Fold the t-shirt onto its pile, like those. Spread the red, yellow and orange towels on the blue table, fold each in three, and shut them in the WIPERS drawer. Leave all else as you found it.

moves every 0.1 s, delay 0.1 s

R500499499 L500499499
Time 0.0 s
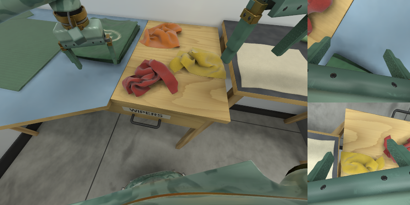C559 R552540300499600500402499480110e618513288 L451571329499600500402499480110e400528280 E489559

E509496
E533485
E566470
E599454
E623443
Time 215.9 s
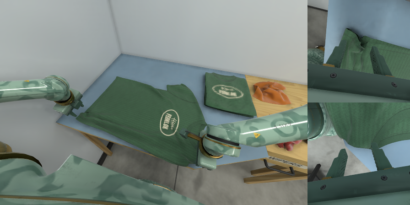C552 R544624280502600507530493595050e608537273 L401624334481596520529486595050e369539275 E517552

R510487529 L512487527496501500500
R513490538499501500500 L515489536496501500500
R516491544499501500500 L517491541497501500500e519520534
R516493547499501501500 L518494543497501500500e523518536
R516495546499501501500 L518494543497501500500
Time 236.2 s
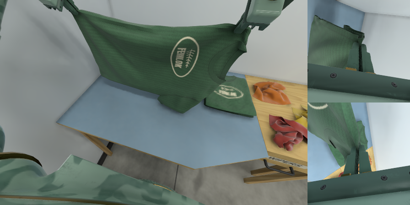C552 R563531347519576562523435573004e602493259 L422531392501572569522433570004e391538307 E517552

R502457511508500497500 L501457508508499498500
R502461510508500497500 L501460508508499498500
R502465509507500497500 L501465507507499499500
R502472507505500498500 L502473506506500499500
R501480505504500499500 L501481505505500499500
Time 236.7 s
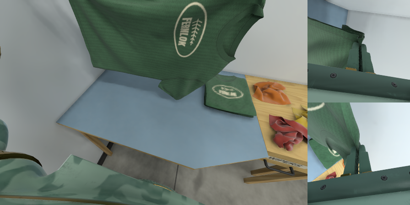C552 R564511352522567571520425564004e597487257 L423511396502563578519424562004e398531312 E517552

R500489502 L500489502
R500496500
hold
hold
hold
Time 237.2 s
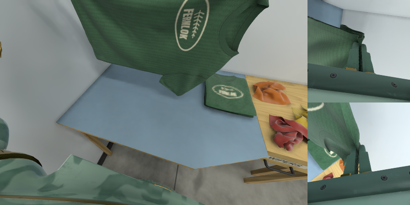C552 R564507353523565573519424562004e595486257 L423507397503560580518421559004e400529313 E517552

hold
hold
hold
hold
hold
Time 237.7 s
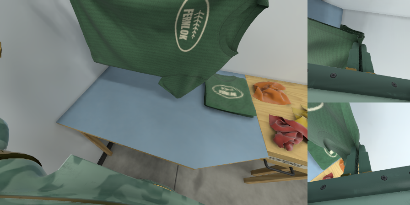C552 R565507353523565573519424562004e595486257 L423507397503561580518421559004e400529313 E517552

hold
R500499498
hold
hold
hold
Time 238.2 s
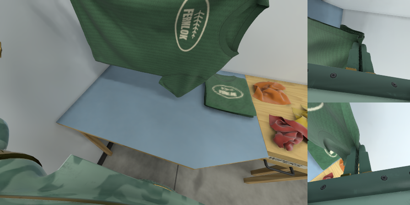C552 R565507353523565573519424562004e595486257 L423507397503561580518421559004e400529313 E517552

hold
hold
hold
hold
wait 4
R499504495499500500500 L498504495499500501500
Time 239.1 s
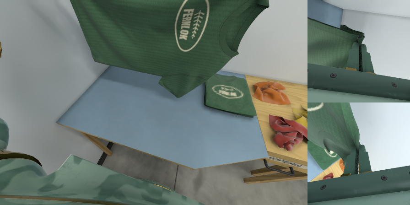C552 R565507353523565573519424562004e595486257 L423507397503561580518421559004e400529313 E517552

R497510490498500501500 L497509490498499501500
R495515484497500501500 L495515484497499501500
R494520479495500502500 L493520479496500502500
R493524475494500502500 L491524475494500502500
R492527473493500502500 L491527473493500502500
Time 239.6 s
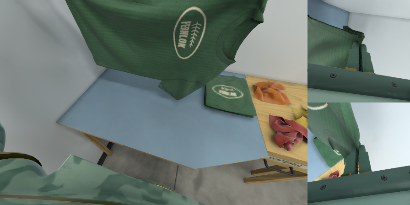C552 R562515346521569569521428566004e598486255 L421515390500564576520425563004e394532309 E517552

R492528473493500502500 L491528472493499502500
R492528473493500503500 L491529472493499503500
R491528472493500503500 L490528472493500503500
R491528472492500502500 L491528472493500502500
R492528473492500502500 L491529472493499502500
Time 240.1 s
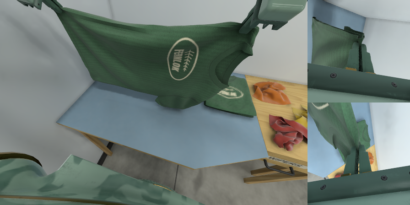C552 R558530331518578560523437575004e603488252 L416531375496573568522434572004e382536298 E517552

R492528473493500502500 L491529472493499503500
R492529472492500503500 L491529472492500503500
R492528472492500503500 L491528472492500502500
R491528473491500503500 L491529472491500502500
R491528473490500503500 L491529472491500503500
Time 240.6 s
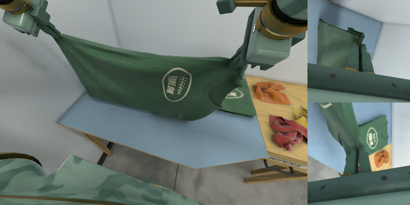C552 R553546317515586548525449582004e607491252 L412547360492581558525445580004e373537284 E517552

R492528473490500503500e502506504 L491529473491500504500
R492528473490500503500 L491529473490500503500
R492527473490500503500 L491528473490499503500
R492528472490500503500 L491529473490499503500e494498482
R492528473491500503500 L492529473491500503500e496499484
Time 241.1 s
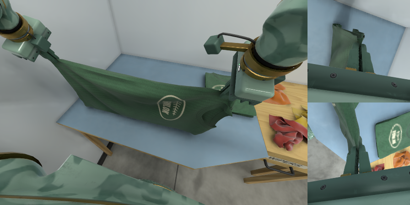C552 R549561302510594532528467590004e609496255 L407563346487589544527461588003e369534272 E517552

R492528473491500503500 L492528473491500503500
R492525475491500503500 L492526475491500503500
R493523477492500503500 L493524477492500503500
R495518483493500502500 L494518483494500502500
R496512488495500501500 L496512488496500502500
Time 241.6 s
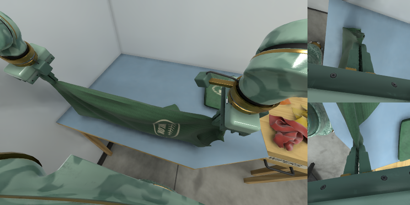C552 R545575289505598517529482594004e610503260 L403577333482594530528476593003e366533263 E517552

R498506493 L498506493497500501500
L499502497
hold
hold
hold
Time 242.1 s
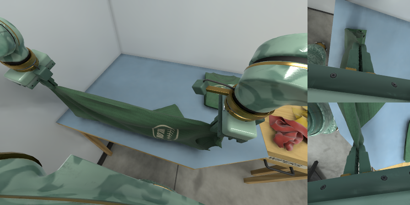C552 R544578287504599514529486595004e610505262 L402579330481595527529479594003e366532261 E517552

hold
hold
R500500500
hold
hold
R500499500
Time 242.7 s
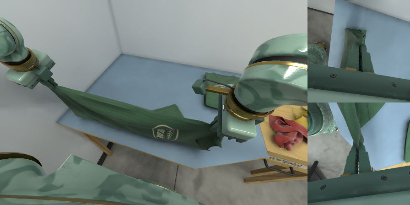C552 R544578287504599514529486595004e610505262 L402579330481595527529479594003e366532261 E517552

hold
hold
hold
hold
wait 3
R501504504499500500500 L501504504
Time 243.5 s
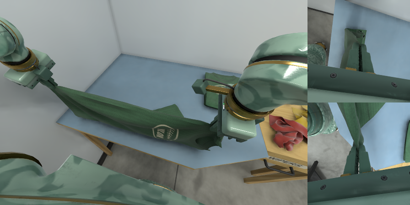C552 R544578287504599514529486595004e610505262 L402579330481595527529479594003e366532261 E517552

R503509509 L503509510499500501500
R505515515499500501500 L505515516498500501500
R507520519498500501500 L506519520498500500500
R508523523498500501500 L508523523497500500500
R508525525498500501500 L508524525497500501500
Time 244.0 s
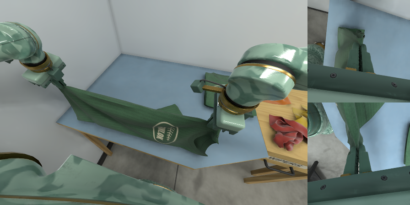C552 R546585295503599511529489595004e610509264 L404587338481595524528482594003e368535269 E517552

R509526526 L509525526498500501500
R509526526499500500500 L509526527498500501500
R508525526498500500500 L509526527498501500500
R508526526498500501500 L508525527498501500500
R509526526499500501500 L508525526497500501500
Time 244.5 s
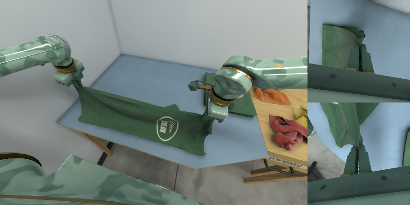C552 R551600309502600506529493595004e608519270 L409601353480596518529488595003e374543285 E517552

R509526526499500501500 L509525526497500501500
R509526526499500501500 L509525526
R508526526499500500500 L509525526499500500500
R508525526499500500500 L508525526
R508525526 L509525526500500501500
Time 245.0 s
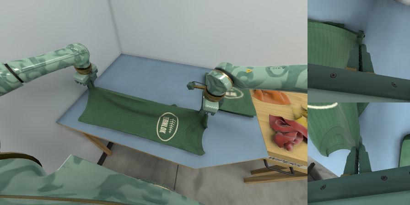C552 R555614323501600503529497596004e604529276 L413615367479597513529493595003e385553299 E517552

R509526526499500501500 L509525526500500501500
R509526527 L509525526499500501500e528512520
R508525527500500500500 L509525526
R508524526500500500500 L509523526500501500500
R507523524 L508522523500501500500
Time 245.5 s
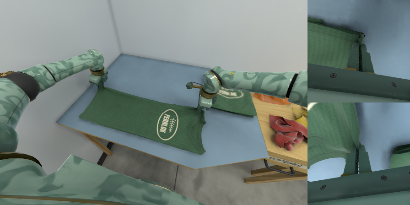C552 R560628338500600501529499596004e596541281 L418629382478597511529496596003e400560310 E517552

R506520522500500500500 L507520520500500501500
R505515517 L505516516500500501500
R503511512500500500500 L504510512
R501505506 L502504506
R500501502 L501500502500500500500
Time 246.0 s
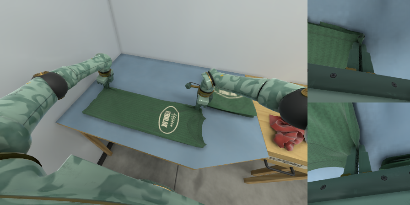C552 R562638347500600499529501596004e586552285 L421637391478597510529497596003e417566317 E517552

L500499500
hold
hold
hold
R500499500500500500522 L500500499500500500523
hold
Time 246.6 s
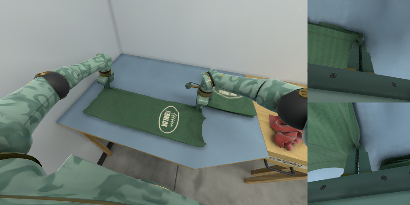C552 R563638347500600500529500596004e585552285 L421637391478597510529497596003e418566318 E517552

hold
L500499500
R500499499
hold
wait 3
R500487500 L500487499
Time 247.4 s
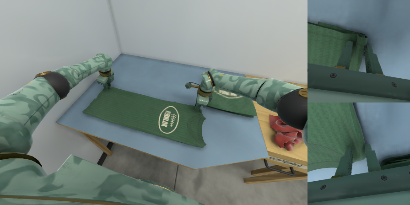C552 R563638347500600500529500596026e585552285 L421637391478597510529497596026e418566317 E517552

R500474500 L501474499
R500468499 L501468499
R499472498 L501471499
R500483500 L500482500
R500494500 L500494499500500500500
